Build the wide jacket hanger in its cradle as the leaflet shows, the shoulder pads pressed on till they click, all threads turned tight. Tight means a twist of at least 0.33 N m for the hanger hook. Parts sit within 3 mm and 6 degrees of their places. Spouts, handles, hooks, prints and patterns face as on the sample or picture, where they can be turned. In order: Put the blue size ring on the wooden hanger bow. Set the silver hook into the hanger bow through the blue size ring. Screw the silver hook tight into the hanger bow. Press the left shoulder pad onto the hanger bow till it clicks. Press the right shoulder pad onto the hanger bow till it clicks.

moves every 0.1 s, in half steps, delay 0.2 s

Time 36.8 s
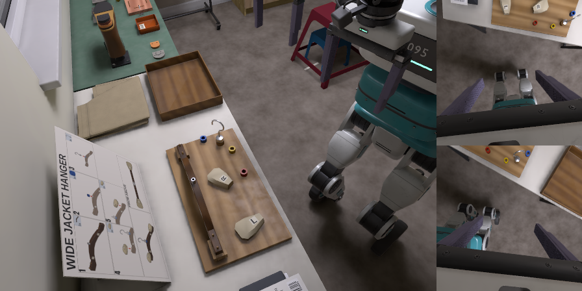C551 R531626451500600500439500579128e558571519 L563620376500600500439500579128e625567337

hold
B504500500
B515500500
B530500500
B544500501
B553500501
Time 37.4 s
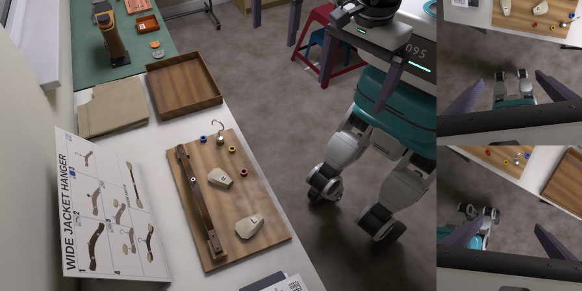C551 R529625449500600500439500579128e556571518 L561620374500600500439500579128e623567335

B558500501
B558500501
B553500501
B544500500
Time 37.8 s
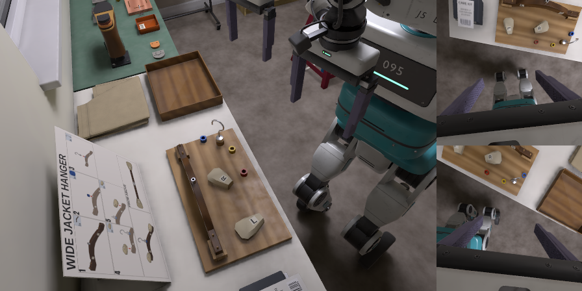C551 R509626433500600500439500579128e539571504 L541620359500600500439500579128e606567322

B532500500
B518500500
hold
hold
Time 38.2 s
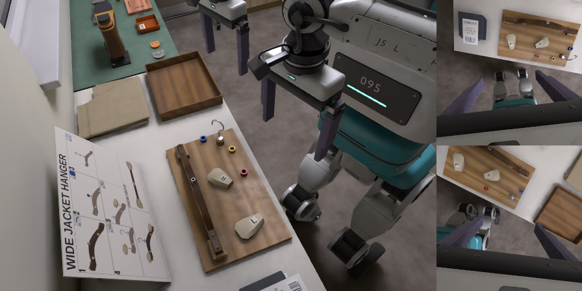C551 R495626422501600500439500579128e523571492 L527620348500600500439500579128e590567309

hold
hold
hold
hold
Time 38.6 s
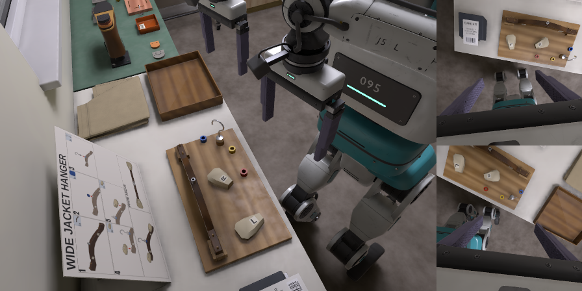C551 R495625422500600500439500579128e522571491 L527620348500600500439500579128e590567309

hold
hold
R497502503500502500500
R494502506498504499500
R490504511496508501500
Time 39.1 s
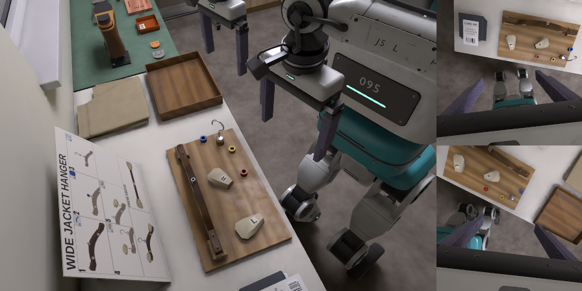C551 R495626422500600500439500579128e522571491 L527620348500600500439500579128e589567309

R483508517496512501500e506514519
R479514522496514501500e508516520
R478516524494516500500e506526525
R475520527492516497500e504534529
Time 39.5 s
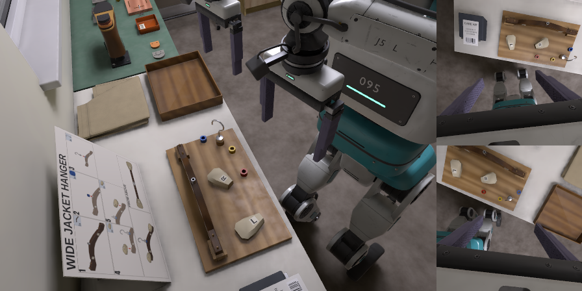C551 R492627425500600497445502583128e522574494 L527620348500600500439500579128e589567309

R472526530492518497500e502536529
R473532528491520497500e502542530
R475538527491520497500
R476546525491520495500
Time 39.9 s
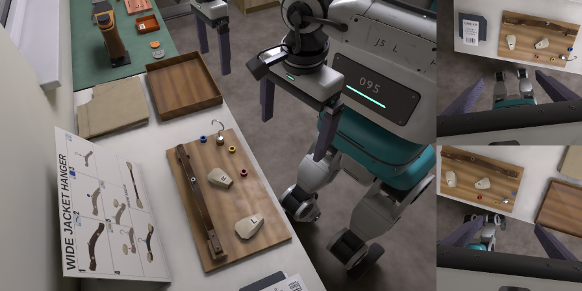C551 R486632431501600491456509589128e523581500 L527620348500600500439500579128e589567309

R476552519492518493500e490556522
R479556511493516491500e486556516
R482560504495514492500e481562512
R485562495496512492500e476562506
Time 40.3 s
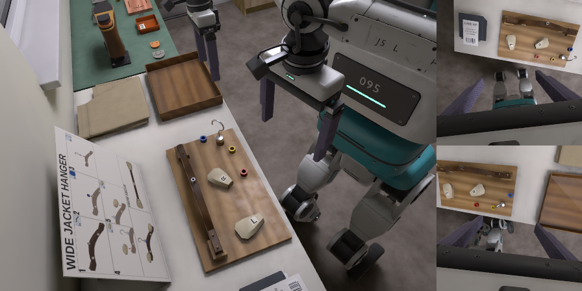C551 R481643436504598482470518594128e522593506 L527620348500600500439500579128e589567309

R488564485496510492500e473558499
R491566478498506493500e472558496
R493564472500502494500e466552488
R495560466502500494500e462548482
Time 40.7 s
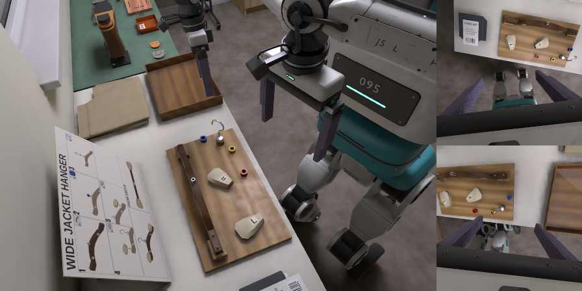C551 R478657434509597478480523595128e517606508 L527620348500600500439500579128e589567309

R497556461503498497500e461540477
R498552459504496499500e462532471
R500546460506494500500e462528469
R499540461508494503500e461524467
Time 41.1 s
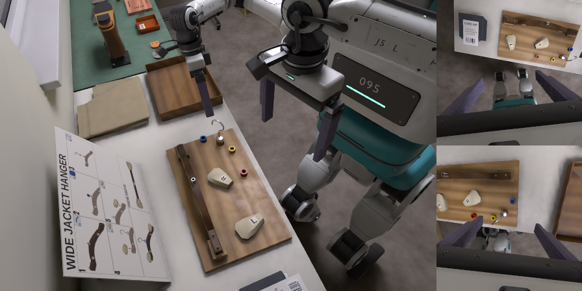C551 R477670426513597480480523595128e509617504 L527620348500600500439500579128e589567309

R498536463509494505500e465510466 Le499498497
R497532467508492507500e469500468 Le499502497
R495526468509492510500e470496466 Le498504499
R496522475510492508500e471496468
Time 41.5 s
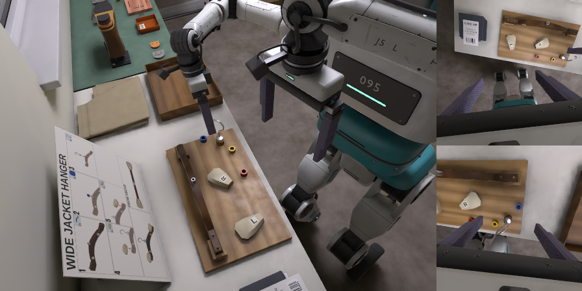C551 R477678418511598486475516595128e501622496 L527620348500600500439500579128e589566308

R494518481510494508500e479492471 Le500502500
R493514485510496508500e482492474
R491510488507494509500e485490477 Le500500500
R495508492506496506500e491490484
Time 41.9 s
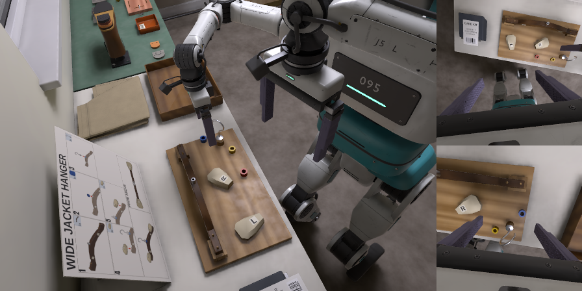C551 R475683413506600495469507595128e494621489 L527620348500600500439500579128e589567308

R496506494504498506500e492494487
R495504496502498505500
R497502497501498503500
hold
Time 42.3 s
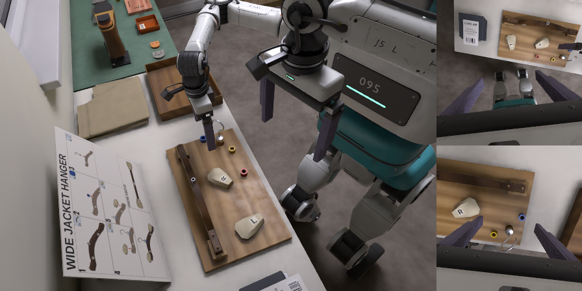C551 R474685411500600499466501594128e491619485 L527620348500600500439500579128e589567308

hold
R497508508500500500460
R494518517500500500460
R487532529500500500460
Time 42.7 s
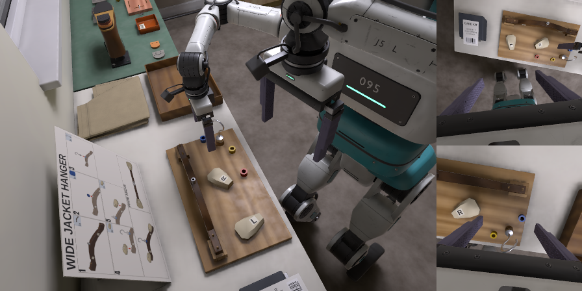C551 R474685411500600500466500594128e491619484 L527620348500600500439500579128e589567308

R483546541502500501460
R484558537500500500460
R490562526500500500462
R495550513
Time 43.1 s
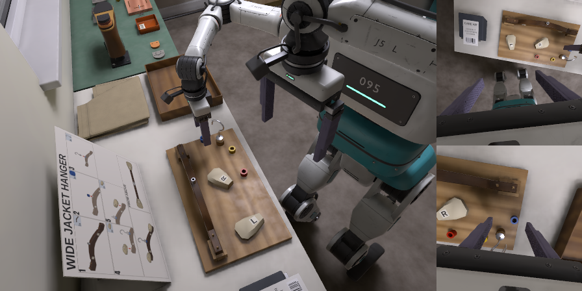C551 R471693418500600500466500594071e494621488 L527620348500600500439500579128e589567308

R499534504
R500516500
hold
hold
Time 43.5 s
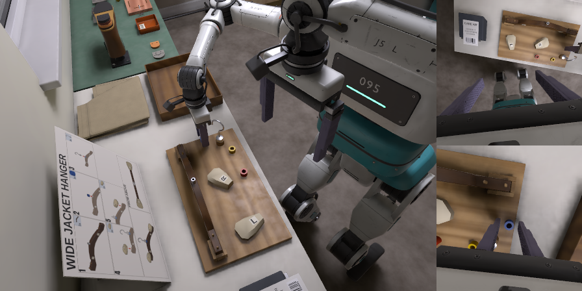C551 R470703421500600500466500594044e495623490 L527620348500600500439500579128e589567308

R500498500500500500460 L503500499
R500496500500500500460 L504500495
R501486498500500500460 L509500488
R499472491 L512500483
R498456465500500500471 L516500480
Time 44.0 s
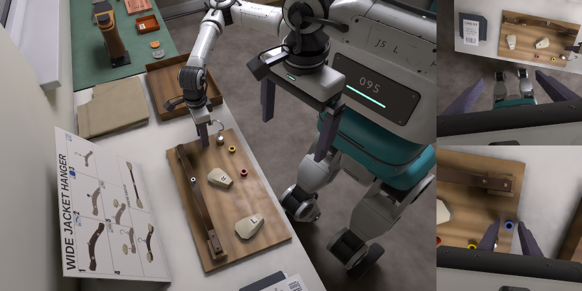C551 R470703421500600500466500594044e495623490 L528620348500600500439500579128e590567308

R498448435e465482449 L518500479e510500491
R498442412 L520500473e525498484
R498438399 L521500471e527498478
R498440393 L523500472e525502477
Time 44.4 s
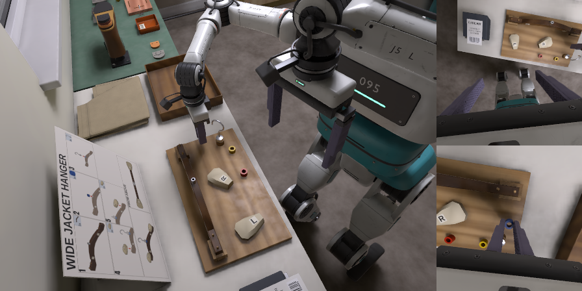C551 R470694413500600500466500594020e491621485 L531620344500600500439500579128e593568304

R497444390 L524500470e525504477
R496448388 L524500470e526504480
R496454388 L523500472
R497470397 L520500473
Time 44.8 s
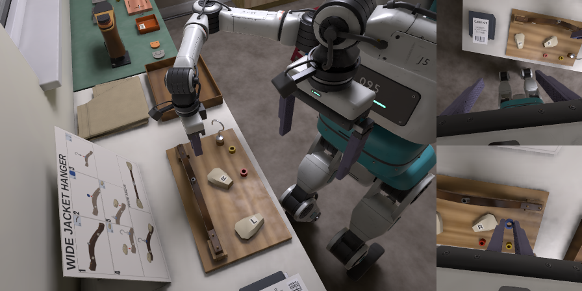C551 R469681390501600501466499594020e482615464 L536620337500600500439500579128e599568299

R498490412 L517498476
R498512446 L516500480
R499524480 L514500484
R499520497 L510500491
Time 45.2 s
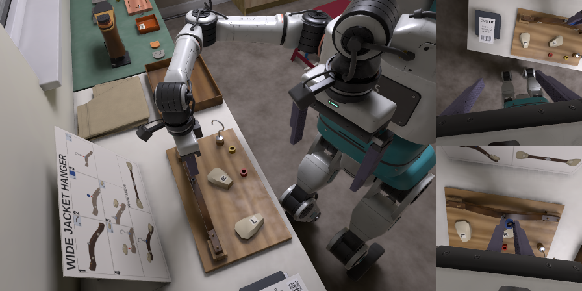C551 R468674367501600501466499594020e479611441 L540620331500600500439500579128e604569295

R499510502 L506500494
R499506502
hold
hold
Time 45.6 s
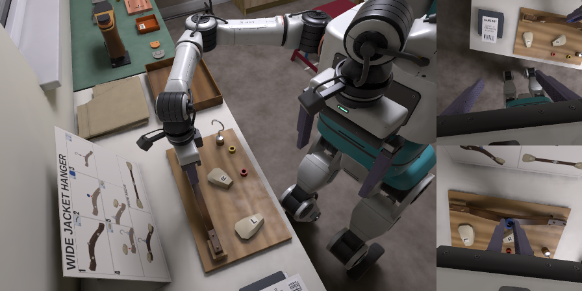C551 R468677365500600500466500594020e479613439 L542620329500600500439500579128e607570293

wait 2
R499496502
R499490502
R499490502
hold
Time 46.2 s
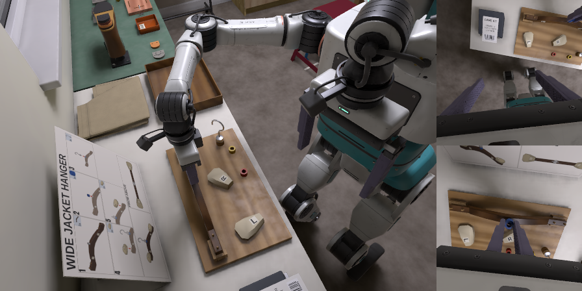C551 R468677365500600500466500594020e479613439 L542620328500600500439500579128e607570293

R500502500
R500504500
hold
hold
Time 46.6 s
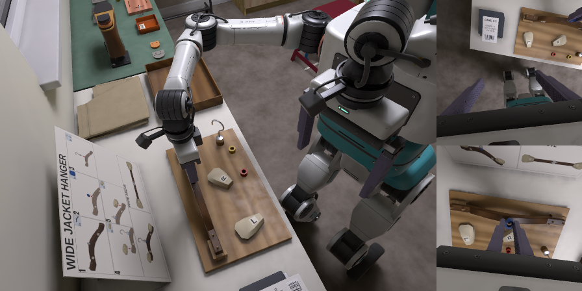C551 R468676365500600500466500594020e479612439 L542620328500600500439500579128e607570293

R500502500
hold
R500504500
R500506500
R499508502
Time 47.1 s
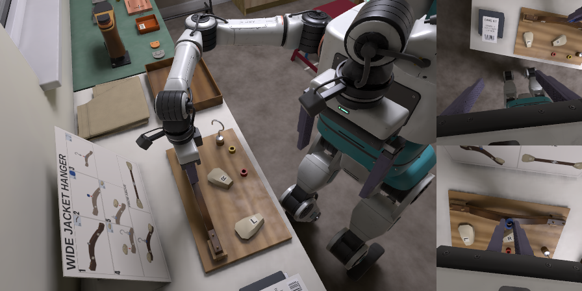C551 R468677365500600500466500594020e479612439 L542620328500600500439500579128e607570293

R499508502
R500504500
hold
hold
